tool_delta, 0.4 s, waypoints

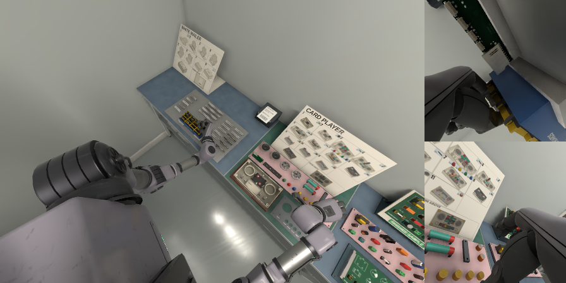R 488 731 31, 39 92 3, 89 -38 26, 96, tips 15 -12 123, 26 105 124, 5 106 125, -16 106 122, -40 102 103. L -77 784 501, -68 4 73, -73 -11 -67, 0, tips 22 -37 125, 21 -52 124, 5 -36 73, -11 -33 67, -26 -32 63. Base. Camera 869, 0 90 43, 100 0 0

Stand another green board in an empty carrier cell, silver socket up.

R500500500 L502501500500500499503t500505500i501490500m500501500r500500500l500500499 B500500500
